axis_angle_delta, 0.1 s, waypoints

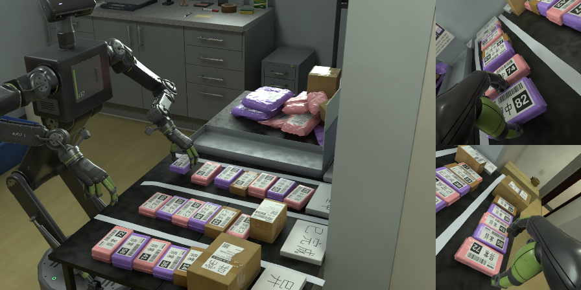R 439 -396 186, 8 0 -100, 100 2 8, 84, tips 15 -3 124, 24 96 125, 7 96 125, -10 40 66, -21 39 59. L 418 138 40, 8 1 -100, -100 -2 -8, 63, tips 15 -7 125, 24 -85 125, 6 -85 125, -10 -40 57, -21 -40 52. Base. Camera 1419 -1477 1073, -41 79 -45, 89 46 -2

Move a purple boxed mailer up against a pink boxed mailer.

right position: 0.0 0.0 0.1; gripper: 8.4; thumb: 0.0 0.0 0.0; index: 0.0 0.0 0.0; ring: 0.0 0.0 0.0; little: 0.0 0.0 0.0
left position: 0.0 0.0 0.1; rotation: 0.48 -0.20 -0.85 0.3; gripper: 5.0; thumb: 0.2 -3.4 -0.5; index: -0.1 1.8 -0.2; middle: 0.0 1.8 -0.3; ring: 0.0 -0.1 -0.1; little: 0.0 -0.1 -0.1
base: 0.0 0.0 0.0
